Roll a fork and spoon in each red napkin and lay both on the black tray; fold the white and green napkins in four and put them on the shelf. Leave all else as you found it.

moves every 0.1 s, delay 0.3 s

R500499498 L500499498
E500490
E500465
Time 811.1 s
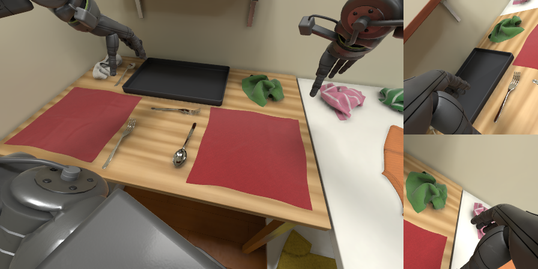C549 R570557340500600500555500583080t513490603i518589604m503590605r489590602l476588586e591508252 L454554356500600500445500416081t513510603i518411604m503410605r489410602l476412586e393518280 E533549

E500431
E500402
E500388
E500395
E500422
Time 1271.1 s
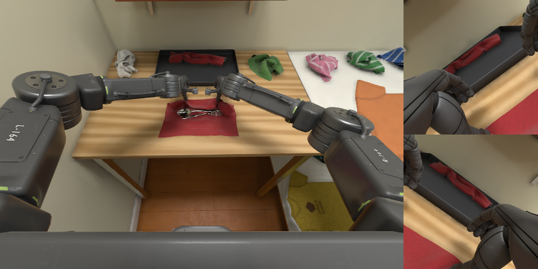C557 R517631387485595527500472596052t513507605i518572606m503572605r489572602l477575592e578583301 L485631388516595527500527404053t513493605i518428605m503428605r489428603l477425592e425565308 E500557

R497503499516498502500 L503502498516500498500
R497503499512499502500 L502502498512500498500
R498503500508499501500 L501503498509500499500
R499504500 L501505499
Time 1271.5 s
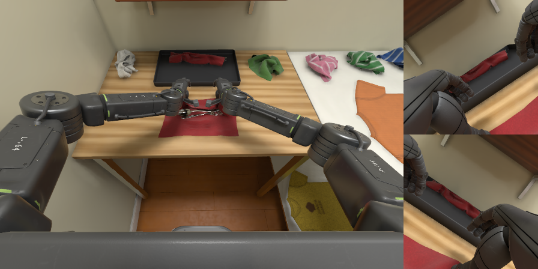C557 R516632388481587545499454589054t513506605i518573606m503573605r489573602l477575592e580588297 L487632388519587545501546411054t512494605i518427605m503427605r489427603l477425592e423572306 E500557

R500506501502500500500 L500507500
R501510500 L500510500
R501512500 L500511500
R500511500 L500511500
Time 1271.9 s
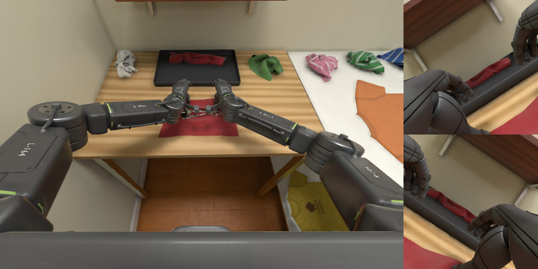C557 R515633388479582553499446584054t513506605i518573606m503573605r489573602l477575592e578594294 L487634388520582553501554416055t512494605i518427605m503427605r489427603l477425592e424578304 E500557

R500508501 L500509501
R500505503 L500505503
R500503504e494497504 L500502505
R500501507 L500501507
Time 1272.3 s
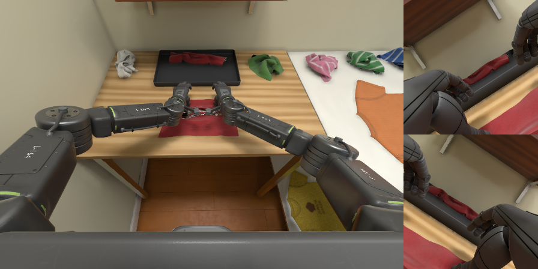C557 R515637389479582553499446584054t513506605i518573606m503573605r489573602l477575592e576596294 L487638388520582553501554416055t512494605i518427605m503427605r489427603l477425592e426580303 E500557

R500500510 L499500510
R500500513 L499500512
R501500514t500499500 L499499514
R501500514 L500500514
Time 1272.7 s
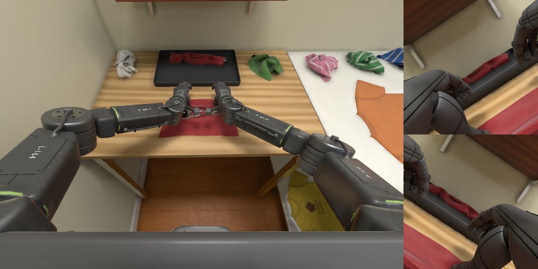C557 R515638392479582553499446584054t513506605i518573606m503573605r489573602l477575592e574595295 L487639391520582553501554416055t512494605i518427605m503427605r489427603l477425592e428581304 E500557

R501500515 L499500515
R500500516 L499500515
R500500516t499498499 L499500516e518499504
R500500517 L499500517e521500504
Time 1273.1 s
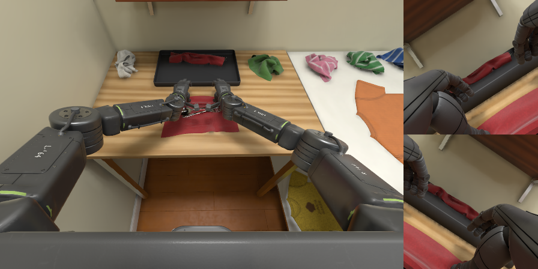C557 R516639397479582553499446584054t513506605i518573606m503573605r489573602l477575592e570593297 L487639397520582553501554416054t513494605i518427605m503427605r489427603l477425592e432581305 E500557

R501500518 L500500518t500501500e524501503
R501500519501500500500t498498500 L500500519e527503502
R501499519 L499500519501500500500e530504501
R501498519 L499499518e533505500
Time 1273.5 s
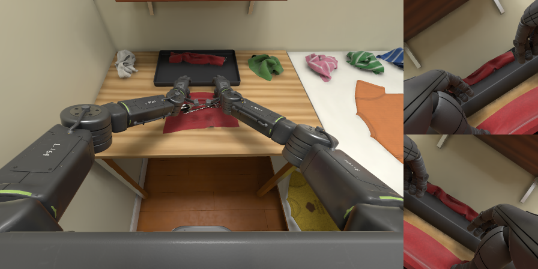C557 R516639403479582553499446584054t513506604i518573606m503573605r489573602l477575592e564592300 L487639403520582553501554416054t513494605i518427605m503427605r489427603l477425592e438581306 E500557

R501499516 L499499516e535505498
R501499512501500500500t498499500 L499500512e535504496
R500499506 L499499507t498502500e529503497
R500496502 L499496502e514501498
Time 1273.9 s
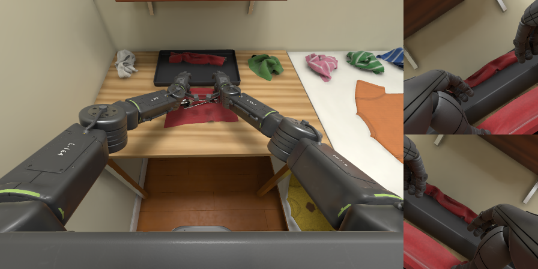C557 R516638410479582553499446584055t513505604i518573606m503573605r489573602l477575592e556589302 L486639409521582553501554416054t514494605i518427605m503427605r489427603l477425592e445582306 E500557

R501492500e504496502 L499491500e498498501
R502485499e521499502 L498485500t498502499
R501481498t500500501e528498503 L499480499t499500500
R501480496499500500500e524496503 L500479497t500499500
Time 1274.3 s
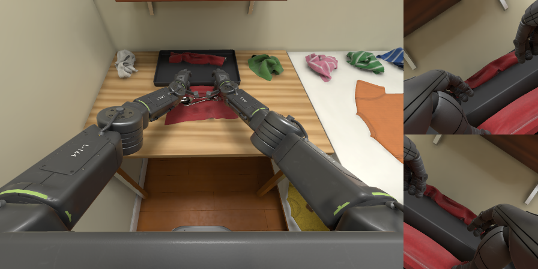C557 R516638413478582553499445584055t512505604i518573606m503573605r489573602l477575592e545586304 L486638412521582553501554416055t513495605i518427605m503427605r489427603l477425592e454583306 E500557

R501482496t501501500e517495503 L500481497
Re508496502 L499488497
R500494498
L500498498
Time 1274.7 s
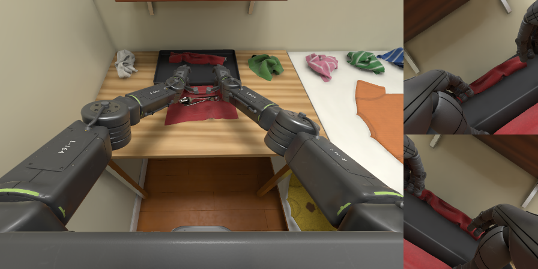C557 R516633412479582553499445584055t512505605i518573606m503573605r489573602l477575592e553585304 L486633412520582554501555416056t512495604i518427605m503427605r489427603l477425592e447580307 E500557

R500498498
hold
hold
hold
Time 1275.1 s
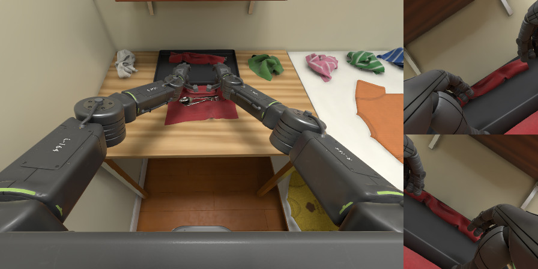C557 R516631412479582553499446584054t512505604i518573606m503573605r489573602l477575592e556584305 L486631412520582554501555416055t512495604i518427605m503427605r489427603l477425592e445578308 E500557

hold
hold
R500498497 L499498497
hold
R501498497
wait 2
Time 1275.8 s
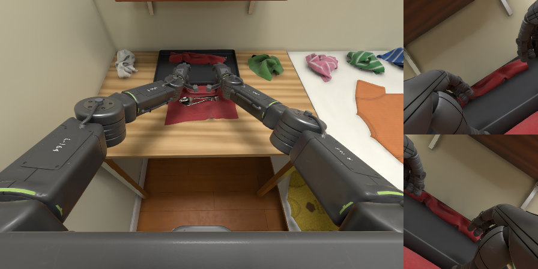C557 R516631412479582553499446584054t512505604i518573606m503573605r489573602l477575592e557584305 L486631412520582554501555416055t512495604i518427605m503427605r489427603l477425592e444578308 E500557

hold
R501496491497500499500 L499496491497499501500
R502494484494500498500 L498494483493498501500
R504492475490500497500 L497492473489497502500
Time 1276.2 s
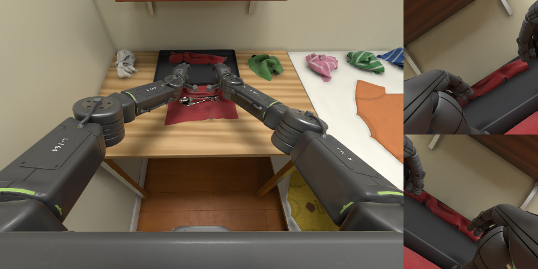C557 R516631412479582553499446584054t512505604i518573606m503573605r489573602l477575592e557584305 L486631412520582554501555416055t512495604i518427605m503427605r489427603l477425592e444578308 E500557

R505492469487500496500 L496493467486496503500
R506493465485499495500 L495492463485496504500
R506494463484499495500e530477502 L494493462483496505500
R505495464484499495500 L494494462483496504500
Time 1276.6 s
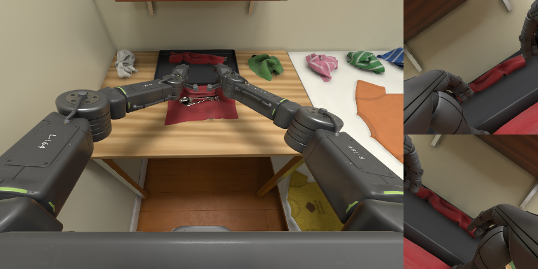C557 R517629405481587545498454589055t512505604i518573606m503573605r489573602l477575592e568581305 L485629405517587546503546411055t512495604i518427605m503427605r489427603l477425592e435571309 E500557

R505495466484499495500 L495495463484497504500e487476502
R504498468486499494500 L496499464485497504500
R504502470487498494500t500501500 L496502466486497505500t501499500i500501500
R504507471488498494500 L497507467486498505500
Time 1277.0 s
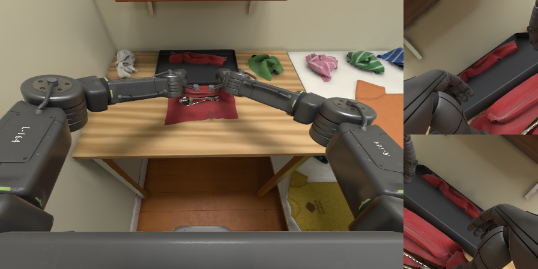C557 R519627395486594531496468595055t512505604i518573606m503573605r489573602l477575592e576576305 L483627393511594531506531405055t512495604i518427605m503427605r489427603l477425592e428565309 E500557

R504510473488499494500i500499500m500499500r500499500l500499500 L498510468487498504500l500501500
R503512474489499494500t501506500m500498500 L498512469487498504500t500499500m500501500l500499500
R503513476490499494500t500501500m500499500 L498513472489498504500i500501500r500501500l500501500e502498501
R503512480491499495500 L498511476490499503500
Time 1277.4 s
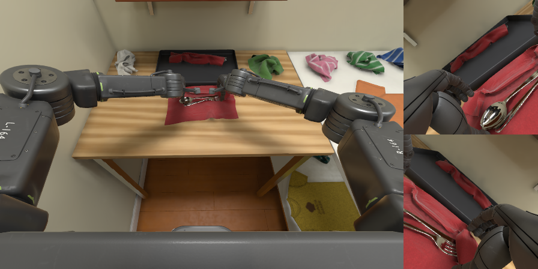C557 R521629383493599514492485599054t512506604i518573606m503573605r489573602l477574592e582572304 L481629380505599514508513401054t513494604i518428605m503427605r489427603l477426592e424559309 E500557

R502509484493499496500t500498500 L499509481493499503500l500501500
R501505490 L500505488495499502500
R500502494498500499500
L500500498499500500500
